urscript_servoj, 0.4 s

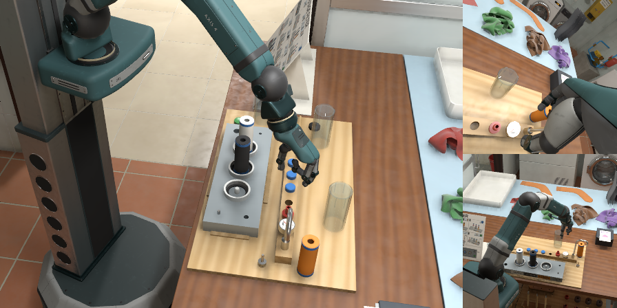R joints 11 42 89 22 0, 674 -99 220, -17 3 -99, 97 -18 -17, 33, tips 15 14 124, 15 80 125, 6 44 74. Torso joints 776. Base. Camera 923 -1009 1096, -31 68 -66, 90 43 3
servoj([0.1845, 0.7257, 1.5593, 0.3832, 0.0014])
rq_move(167)
set_thumb([0.015, 0.014, 0.124])
set_index([0.015, 0.080, 0.125])
set_middle([0.006, 0.044, 0.074])
set_torso([0.776])
set_base([0.000, 0.000, 0.0000])

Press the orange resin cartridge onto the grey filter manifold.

servoj([0.2646, 0.9883, 1.0647, 0.6558, -0.0019])
set_index([0.015, 0.081, 0.125])
set_middle([0.006, 0.044, 0.073])
set_base([0.000, 0.000, 0.0002])
